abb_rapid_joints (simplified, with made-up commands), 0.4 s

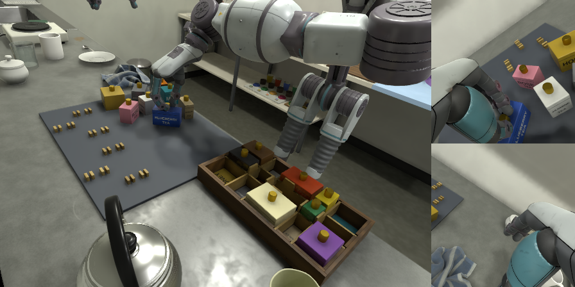R joints 19 68 12 108 66 -79 13, 591 -572 1163, 0 0 -100, 100 0 0, 119, tips 21 -14 152, 30 130 154, 6 130 155. L joints 86 17 -95 103 37 -84 91, 645 -136 979, 1 0 -100, -100 0 -1, 7, tips 22 -44 153, 34 -71 154, 9 -71 154. Torso joints 554. Base. Camera 1030 478 1339, -57 -59 -56, -76 64 10
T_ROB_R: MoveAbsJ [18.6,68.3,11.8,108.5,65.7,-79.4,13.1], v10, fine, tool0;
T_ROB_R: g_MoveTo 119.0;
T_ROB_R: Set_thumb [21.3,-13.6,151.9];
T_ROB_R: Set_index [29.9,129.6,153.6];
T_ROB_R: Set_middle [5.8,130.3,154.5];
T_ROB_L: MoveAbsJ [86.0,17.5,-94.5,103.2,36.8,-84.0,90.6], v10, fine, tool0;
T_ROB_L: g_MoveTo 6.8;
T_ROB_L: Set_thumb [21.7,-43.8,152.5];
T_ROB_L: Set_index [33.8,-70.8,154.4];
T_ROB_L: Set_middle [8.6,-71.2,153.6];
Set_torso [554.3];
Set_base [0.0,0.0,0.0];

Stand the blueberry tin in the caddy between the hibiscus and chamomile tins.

T_ROB_R: MoveAbsJ [18.6,68.3,11.9,108.5,65.7,-79.4,13.1], v10, fine, tool0;
T_ROB_R: Set_thumb [21.2,-13.5,151.9];
T_ROB_L: MoveAbsJ [88.0,17.7,-94.0,104.3,38.8,-85.0,90.6], v60, fine, tool0;
T_ROB_L: g_MoveTo 0.0;
T_ROB_L: Set_thumb [22.5,-52.4,150.0];
T_ROB_L: Set_index [32.7,-66.6,153.3];
T_ROB_L: Set_middle [8.7,-67.1,152.8];
Set_base [0.0,-0.1,0.0];
